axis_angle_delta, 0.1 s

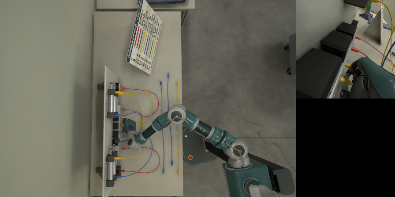R 651 -380 50, 39 -5 -92, -21 -98 -3, 0, tips 17 35 106, 18 56 109, 6 45 63, -10 42 56, -20 38 54. Camera 466 -437 1320, -1 -7 -100, -98 18 0

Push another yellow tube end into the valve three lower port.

position: -0.2 0.1 0.1; gripper: 0.0; thumb: 0.0 -0.1 0.0; middle: 0.0 -0.1 0.1; ring: 0.0 0.0 -0.1; little: 0.0 0.0 0.1
